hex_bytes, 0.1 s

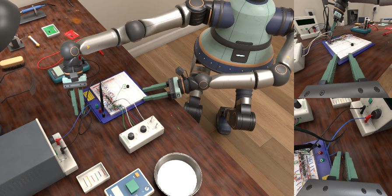R -233 789 585, 8 85 -51, -98 -2 -20, 13. L 16 797 683, -96 28 -5, -6 0 100, 36. Camera 817, 2 77 64, 100 -2 0

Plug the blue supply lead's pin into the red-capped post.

808803819800800800D528008008008008008008CF
